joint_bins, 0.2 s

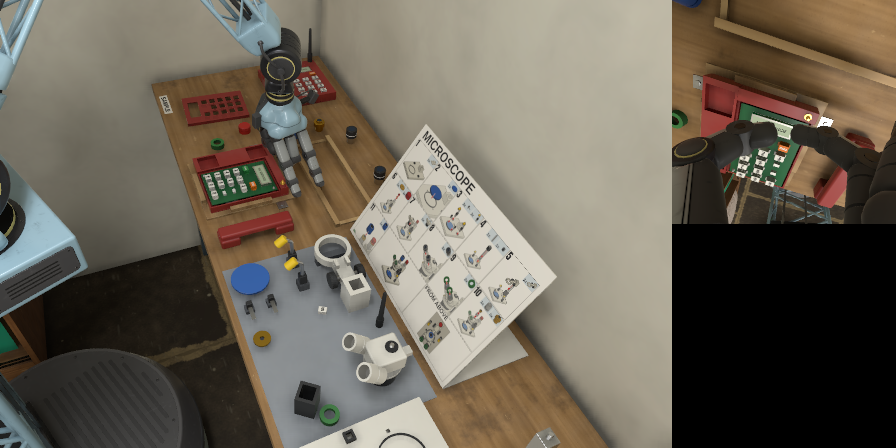R joints -19 42 -30 112 44 38 57, 675 -21 91, 3 10 -99, -15 -98 -10, 13, tips 0 -19 158, 30 124 158, 0 17 161, -30 121 160. Torso joints 492. Base. Camera 21 -802 933, 51 46 -72, 70 -71 5

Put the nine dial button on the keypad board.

149 141 132 97 119 158 115 22 128 128 128 128 128 128 128 128 128 128 130 127 128 128 128 128
